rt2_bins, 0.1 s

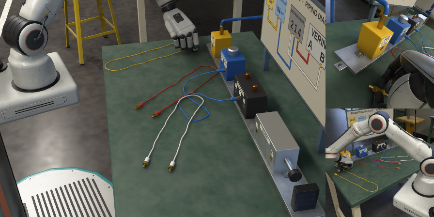R 735 94 847, 19 1 -98, 5 -100 0, 0, tips 25 52 154, 26 80 156, 9 62 92, -14 57 83, -30 58 75. Base. Camera -72 -1438 1778, 32 75 -58, 91 -42 -4

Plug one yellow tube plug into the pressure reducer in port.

0 127 128 135 128 128 128 255 128 129 127 128 128 128 128 128 128 128 129 128 128 128 128 128 128 128
